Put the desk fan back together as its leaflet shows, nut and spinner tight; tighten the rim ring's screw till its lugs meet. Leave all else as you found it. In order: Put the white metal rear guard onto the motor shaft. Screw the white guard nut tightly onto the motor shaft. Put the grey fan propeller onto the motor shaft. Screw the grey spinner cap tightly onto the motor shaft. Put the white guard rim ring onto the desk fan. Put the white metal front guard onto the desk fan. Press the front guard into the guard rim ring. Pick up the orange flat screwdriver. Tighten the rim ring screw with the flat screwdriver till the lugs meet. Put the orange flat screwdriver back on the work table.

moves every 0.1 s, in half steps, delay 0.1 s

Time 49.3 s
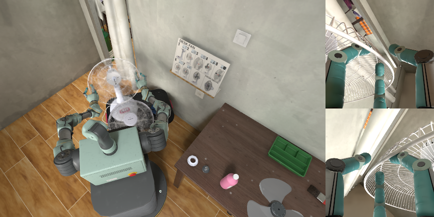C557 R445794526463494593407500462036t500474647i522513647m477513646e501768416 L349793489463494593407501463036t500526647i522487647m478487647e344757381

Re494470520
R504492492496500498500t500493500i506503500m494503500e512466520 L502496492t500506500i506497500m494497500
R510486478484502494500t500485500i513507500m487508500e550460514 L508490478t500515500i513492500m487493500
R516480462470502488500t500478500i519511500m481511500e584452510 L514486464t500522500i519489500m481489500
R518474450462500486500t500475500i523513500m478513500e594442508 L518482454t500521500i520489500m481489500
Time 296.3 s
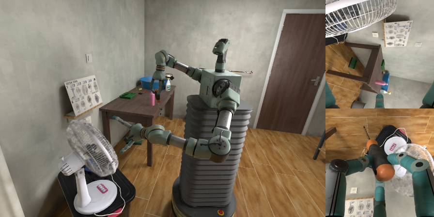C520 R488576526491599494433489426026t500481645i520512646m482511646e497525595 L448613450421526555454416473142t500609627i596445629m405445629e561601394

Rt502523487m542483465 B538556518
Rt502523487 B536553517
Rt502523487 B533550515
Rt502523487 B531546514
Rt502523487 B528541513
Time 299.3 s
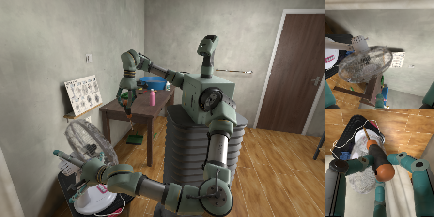C520 R450576458491599493441489420026t500481645i520512646m482511646e451526530 L417613378416526547457416469142t500609627i596445629m405445629e534601337

Rt502522488 B533512500
Rt502522488 B522507500
Rt502522488
Rt502522488
Rt502522488
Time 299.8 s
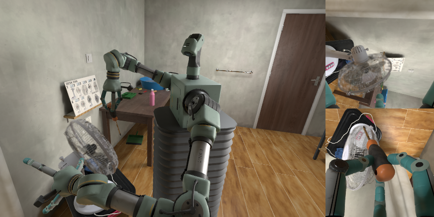C520 R438576451492599493441490420026t500481645i520512646m482511646e442524526 L405614371416526547456416469142t500609627i596445629m405445629e525600331

Rt502522488
Rt502522488
Rt502522488
Rt502522488
Rt502522488
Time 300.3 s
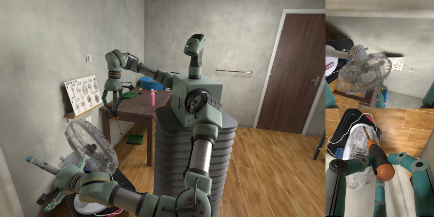C520 R438576451491599493441490420026t500481645i520512646m482511646e442525526 L405614372416526547456416469142t500609627i596445629m405445629e525601332

Rt502522488
Rt502522488
Rt502522488
Rt502522488
Rt502522488
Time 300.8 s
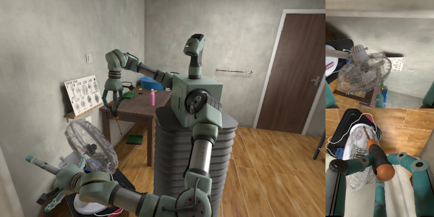C520 R439576452491599493441489420026t500481645i520512646m482511646e442525526 L406613372416526547457415469142t500609627i596445629m405445629e525601331

R501500503t502522488 L504504509
R498508499t502522488 L511532535505506496500
R491518495500502500500t502522488 L519564562506510492500
R486528493500504500500t502522488 L522586582510514489500
R482532491t502522488 L523594589510516489500
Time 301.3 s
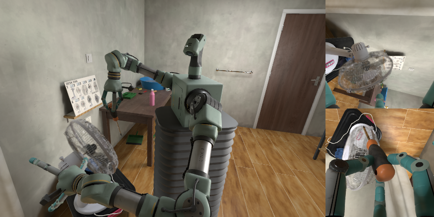C520 R438578451491599493440489421026t500481645i520512646m482511646e441527525 L407620378418527550453418468142t500609627i596445629m405445629e525605334

R485532490502504501500t502521488 L526594593511516488500
R485532490t502521488 L531592596511516488500
R487530491t502521488 L535590597513516489500
R485530490499504502500t502521488 L538588599512516490500
R485530490t502521488 L539584602512516490500
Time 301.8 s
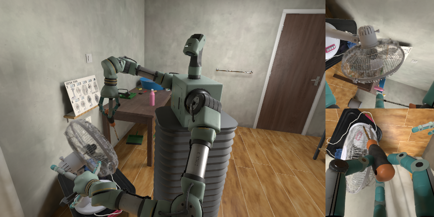C520 R434585448491599494439490422026t500481645i520512646m482511646e439532522 L413640397427529562443425467142t500609627i596445629m405445629e524617344

R485530490499504502500t502521488 L542582601512514490500
R485530490500504500500t502521489m542483466 L543576602514514491500
R485532490t502521489 L547574604514514491500
R485530490502504501500t502521489 L550568608515514492500
R484532492t502521488e492536485 L553564609515514492500
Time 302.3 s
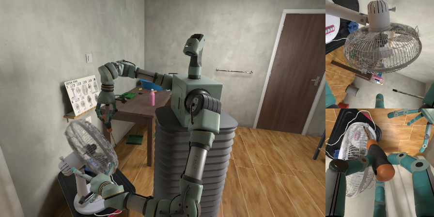C520 R430592446491599495436490424026t500481645i520512646m482511646e438537519 L422657418436527572435432467142t500609627i596445629m405445629e526629356

R484530492t502521488 L555562610515514492500
R487528491500502500500t502521488 L552558602514512494500
R492518494t502521488 L537538571509508496500
R496508498t502521489 L521518538
Rt502521489
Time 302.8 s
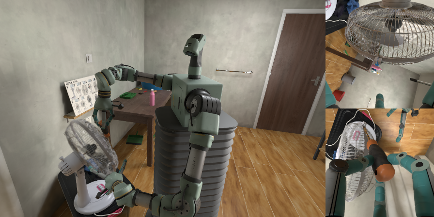C520 R427598444491599495435490425026t500481645i520512646m482511646e437542516 L431669438443522579429438466142t500609627i596445629m405445629e529637368

Rt502521489
Rt502521489
Rt502521489
Rt502521489
Rt502521488
Rt502521488 L500498500
Rt502521489
Rt502521489
Rt502521489 L500496500
Rt502521489
Rt502521489
Rt502521489
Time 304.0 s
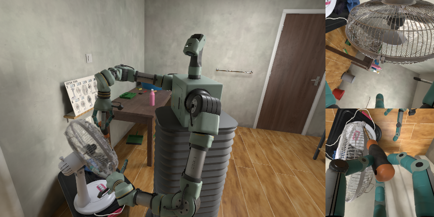C520 R427598444490599495435490425026t500481645i520512646m482511646e437542517 L431669438443522579429438466142t500609627i596445629m405445629e529637368

Rt502521489 L493500512
Rt502521489 L481506531
Rt502521489 L469510549
Rt502521489 L463514557
Rt502521489 L462514559
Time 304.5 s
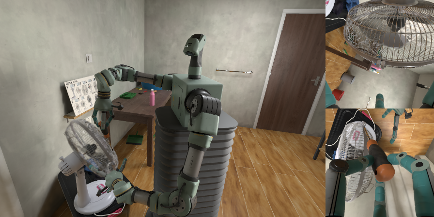C520 R427598444490599495435490425026t500481645i520512646m482511646e437542517 L427671444443522579429438466142t500609627i596445629m405445629e524638373

Rt502521489 L464514556500500500500
Rt502521489 L468510548
Rt502521489 L475508539
Rt502521489 L479506532
Rt502521489m542484466 L482504529
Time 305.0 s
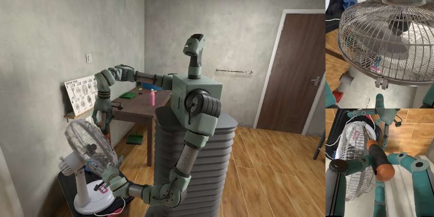C520 R427598444490599495435490425026t500481645i520512646m482511646e437542517 L420673454443522579429438466142t500609627i596445629m405445629e517639383

Rt502521489 L483504527
Rt502521489 L483504527
Rt502521489 L486502522
Rt502521489
Rt502521489
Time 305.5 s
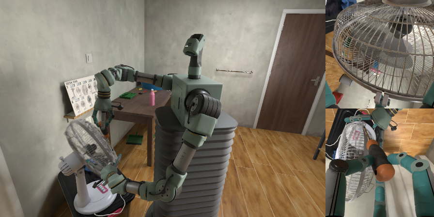C520 R427598444490599495435490425026t500481645i520512646m482511646e437542517 L417675459443522579429438466142t500609627i596445629m405445629e513639388

Rt502521489
Rt502521489
Rt502521489
Rt502521489 Lt500495504i495502503m505503503
Rt502521489 Lt500488510i488506508m511507508
Rt502521489 Li489506508m510506507
Rt502521489 Lt500487509i490506508m510506508
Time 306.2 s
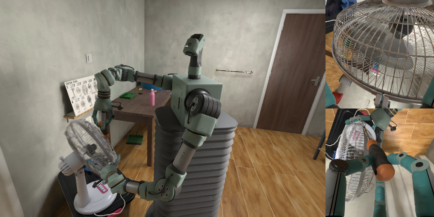C520 R427598444490599495435490425026t500481645i520512646m482511646e437542517 L417675459443522579429438466142t500600635i586450635m413450635e513639388

Rt502521489 Lt500487509i490506508m509505507
Rt502521489 Lt500497502i495503503m505503503
Rt502521489 Lt500497501i495503502m507504504
Rt502521489 Lt500493503i493504503m511507506
Rt502521489
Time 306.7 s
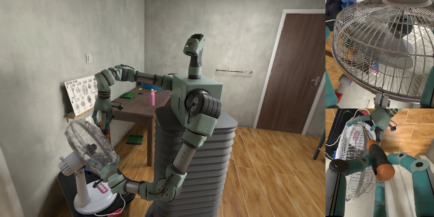C520 R427598444490599495435490425026t500481645i520512646m482511646e437542517 L417675459443522579429438466142t500593640i576456642m417452638e513639388

Rt502521489
Rt502521489
Rt502521489 Lm510507506
Rt502521489
Rt502521489
Rt502521489
Rt502521489
Rt502521489
Rt502521489
Rt502521489i456484466
Rt502521489
Rt502521489
Rt502521489
Rt502521489
Rt502521489
Rt502521489
Rt503521489
Rt503521489
Rt503521489
Rt503521489
Rt503521489
Rt503521489
Rt503521489
Rt503521489
Rt503521489
Rt503521489
Rt503521489
Rt503521489
Rt503521489
Rt503521489
Rt503521489
Rt503520489
Rt503520489
Rt503521489
Rt503521489
Rt503520489i456483466
Rt503520489
Rt503520489
Rt503521489
Rt503521489
Rt503520489
Rt503520489
Rt503520489
Rt503520489
Rt503520489
Rt503520489
Rt503520489
Rt503520489
Rt503521489
Rt503521489
Rt503520489
Rt503520489
Rt503520489 L503498499
Rt503521489 L504498497
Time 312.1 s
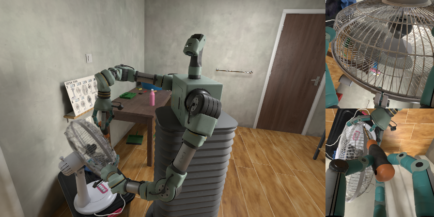C520 R427598444490599495435490425026t500481645i519512646m482511646e437542517 L417674459443521579429438466142t500592641i572458644m418451638e513639388

Rt503521489 L506498494
Rt503520489 L506496492
Rt503520489
Rt503520489
Rt503521489
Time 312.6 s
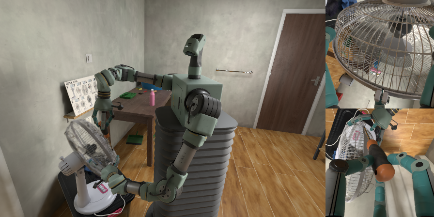C520 R427598444490599495435490425026t500481645i520512646m482511646e437542517 L418674458443522579429438466142t500589642i572458644m420453640e514639386

Rt503521489
Rt503520489
Rt503520489
Rt503521489
Rt503521489
Rt503521489
Rt503520489
Rt503520489
Rt503521489
Rt503521489
Rt503521489
Rt503520489
Rt503520489
Rt503521489
Rt503521489
Rt503521489
Rt503521489
Rt503521489
Rt503521489
Rt503521489
Rt503521489
Rt503521489
Rt503521489
Rt503521489
Rt503521489
Rt503521489
Rt503521489
Rt503521489
Rt503521489
Rt503521489
Rt503521489
Rt503521489
R500506500500504500500t503521489
R496526500501510503500t503521489
R491550500503516504500t503521489
R489562499504520505500t503521489
